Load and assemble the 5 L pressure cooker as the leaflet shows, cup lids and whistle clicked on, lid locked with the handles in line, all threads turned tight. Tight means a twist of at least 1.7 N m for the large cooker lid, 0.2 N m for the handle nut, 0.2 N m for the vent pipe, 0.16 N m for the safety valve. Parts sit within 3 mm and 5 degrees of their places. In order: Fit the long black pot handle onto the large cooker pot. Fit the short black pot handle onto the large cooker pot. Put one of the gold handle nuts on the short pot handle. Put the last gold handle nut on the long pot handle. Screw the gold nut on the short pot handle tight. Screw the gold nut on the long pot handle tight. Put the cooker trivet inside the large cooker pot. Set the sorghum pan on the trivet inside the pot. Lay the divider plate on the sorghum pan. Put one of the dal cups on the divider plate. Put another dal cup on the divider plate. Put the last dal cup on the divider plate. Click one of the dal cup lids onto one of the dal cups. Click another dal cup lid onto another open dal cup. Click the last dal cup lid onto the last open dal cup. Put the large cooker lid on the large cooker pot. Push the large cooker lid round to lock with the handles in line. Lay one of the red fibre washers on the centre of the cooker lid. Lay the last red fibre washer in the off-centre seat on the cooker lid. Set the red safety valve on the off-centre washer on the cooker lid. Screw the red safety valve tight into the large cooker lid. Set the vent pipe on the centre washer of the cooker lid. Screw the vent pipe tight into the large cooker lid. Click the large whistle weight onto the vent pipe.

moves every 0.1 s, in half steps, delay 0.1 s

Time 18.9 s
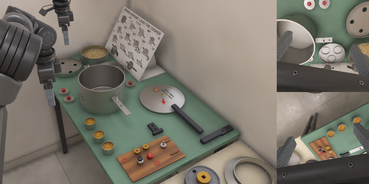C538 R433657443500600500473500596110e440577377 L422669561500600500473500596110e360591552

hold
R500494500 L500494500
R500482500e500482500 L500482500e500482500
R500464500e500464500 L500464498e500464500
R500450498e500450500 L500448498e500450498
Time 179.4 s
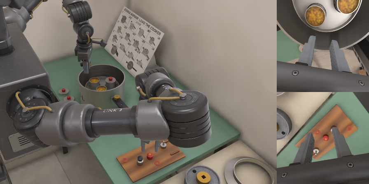C538 R517701422500600500400500502035e530610367 L447701542500600501493501400028e410608583

L500500500 B502500517
B503500534
R499498506 B505500550
L497502507 B506500561
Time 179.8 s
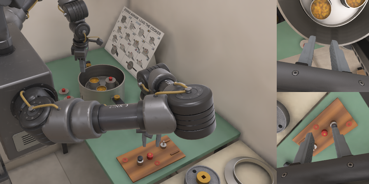C538 R519701430500600500400500495035e534610374 L441701545500600501500501400028e404608584

B507500567
B506500567
R500500498 B506500561
L499498496 B505500551
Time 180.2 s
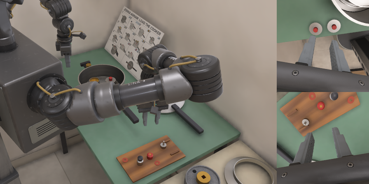C538 R519701458500600500403500476035e545610404 L420701555500600500519500402028e377608585

B503500537
R502502498 B501500521
R501500496 L502498498
R501500494 L504498497
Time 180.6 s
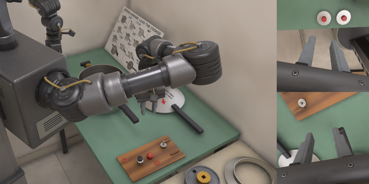C538 R518701470500600500406500467035e549610422 L410701558500600500528500404028e361608583

R501500496
hold
hold
hold
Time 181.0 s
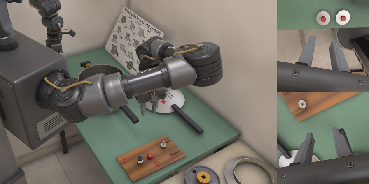C538 R518701469500600500406500467035e549610422 L411701557500600500528501404028e362608583

hold
hold
R506504509 L500510500
R514508522500498500507 L500524500500500500506
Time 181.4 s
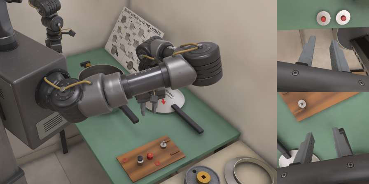C538 R518701469500600500406500467035e549610422 L411701557500600500528501404028e361608583

R525514542500494500500 L498548500
R539520563500492500500 L500570502
R552530583500490500500 L500594500
R561536597500490500500e489520571 L500606500
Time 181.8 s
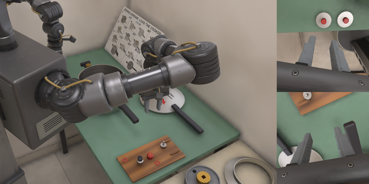C538 R524704478500600500407500464042e549612426 L411711557499600500528500404034e363614585

R564540603500488500500e483522582 L498604500
R566540607502488498500e480524584 L500588500500500498500
R566542605502488498500e474528587 L498562500
R566544605502488498500 L500538498
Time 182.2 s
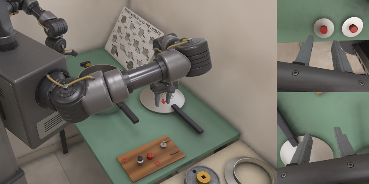C538 R536712498499600500410499456042e546617441 L411730557500600500528500404034e367630587

R566546603502486500500 L500518500
R563548599502488500500 L500506500
R555548590502488498500
R545544576502490498500
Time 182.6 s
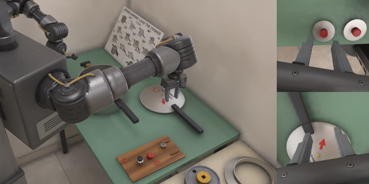C538 R550722519499600500414499448042e536627465 L410734557500600500528500404034e367634587

R529536550
R517526528502496498500
R508514509
R504506501
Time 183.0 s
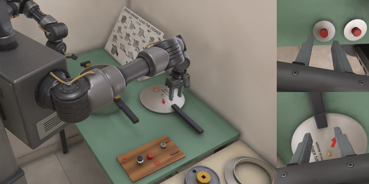C538 R554728526500600500416500445042e530634473 L410734557500600500528500404034e367634587

hold
hold
hold
L502512500
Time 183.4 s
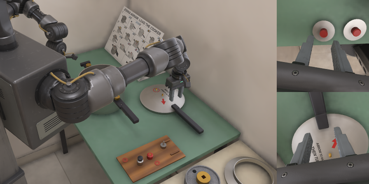C538 R554728526500600500416500445042e530634473 L410734557500600500528500404034e367634587

L504524499
L504540499e512524500
L504546499500502500500
L502544500
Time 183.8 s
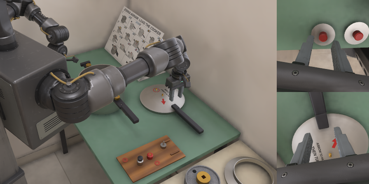C538 R554728526500600500416500445042e530634473 L411740557500600500528500404034e369638587

L500534500
Re500508500 L500518500
hold
L500500500
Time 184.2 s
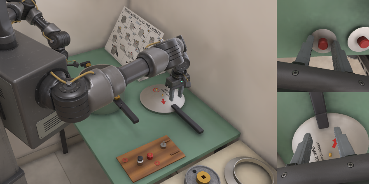C538 R554728526500600501416501445042e530635473 L411745557500600500528500404034e370642587

L500500500500500500466
L500500500
hold
hold
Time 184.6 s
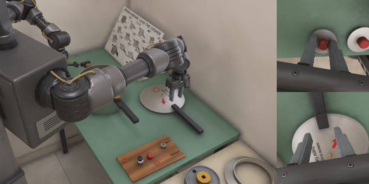C538 R554728526500600500416500445042e530635473 L411745557500600500528500404017e370642587

hold
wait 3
L498488500
L500472500
L502446500
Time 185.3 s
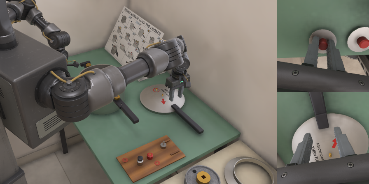C538 R554728526500600500416500445042e530635473 L411745557500600500528500404016e370641587

L504422499
L510400496
L517386495498498500500
L529382493e510406488
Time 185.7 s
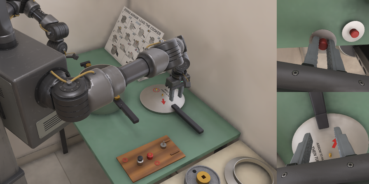C538 R554728526500600500416500445042e530635473 L412728557501600500528500404016e368627587

L541386491e523406482
L557394489
L572406484500498502500
R500500500 L590428479
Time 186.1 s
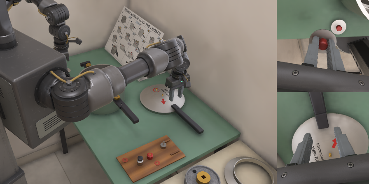C538 R554728526500600500416500445042e530635473 L420708556500600499528499404016e372614584

L606448476
L615476475
L615498475e603498461
L598526478e591514465
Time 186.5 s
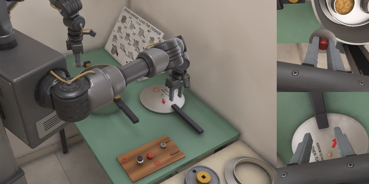C538 R554728526500600500416501445042e530635473 L441698551499600499529500404016e394606575

L572544484
L539548491500498498500
L514536498
L500520500
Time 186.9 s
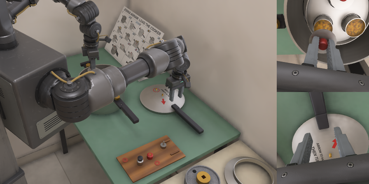C538 R554728526500600500416500445042e530635473 L454705547499600499530500405016e404612572

L498508500
hold
hold
hold
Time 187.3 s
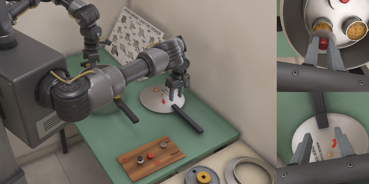C538 R554728526500600500416500445042e530635473 L454707548500600499530499405016e404613572

L500510500
L500520500502500500500
L502534500
L502540502
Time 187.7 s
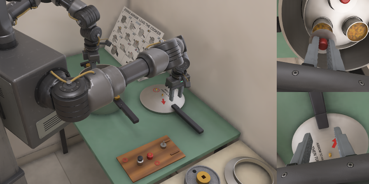C538 R554728526500600500416500445042e530635473 L454709548500600500530500405016e405615572

L500538502
L500528502
L500520500
L500516498
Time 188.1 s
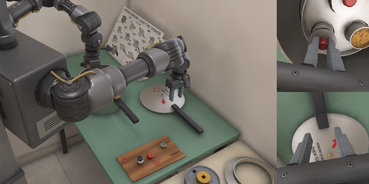C538 R554728526500600500416500445042e530635473 L455716548500600500530500405016e406619573

hold
hold
L500500500
hold
hold
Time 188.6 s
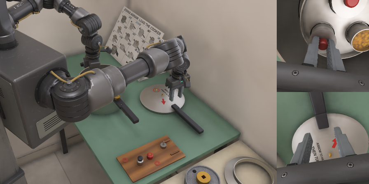C538 R554728526500600500416500445042e530635473 L455718548500600500530500405016e406621573

L500506500
L500512500
L500516500
L498522500
hold
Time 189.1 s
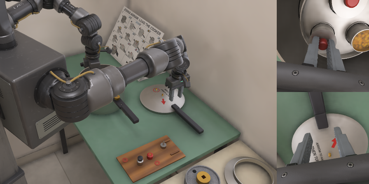C538 R554728526500600501416501445042e530635473 L455718548500600501530500405016e406621573

L498522500
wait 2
L500516500
L500510500
L500504500
L500500500500500500512
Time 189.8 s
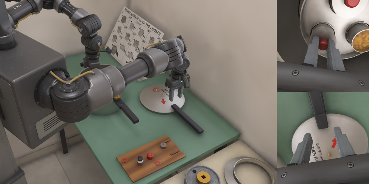C538 R554728526500600501416501445042e530635473 L454718548500600500530500405016e406621573

hold
hold
hold
hold
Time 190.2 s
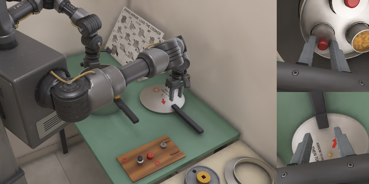C538 R554728526500600500416500445042e530635473 L455718548500600500530500405028e406621573

hold
L500486500
L498468498
L489440498500494500500
L473422494500486500500
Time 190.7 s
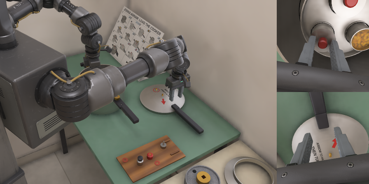C538 R554728526500600500416500445042e530635473 L455716548500600500530500405028e406619573

L435422488500476500500e440440516
L398442482500472500506e419452526
L377490480500468500500e416488534
L377542480498468500500e431532536
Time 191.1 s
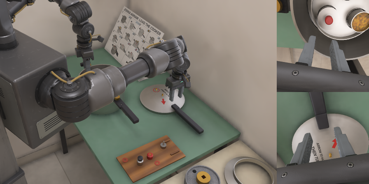C538 R554728526500600500416500445042e530635473 L444702546501600501543500410028e396609575

L402592484498468502500e459570535
L429618487498468502500e482594527
L458622493500472502500
L477610494500476500500
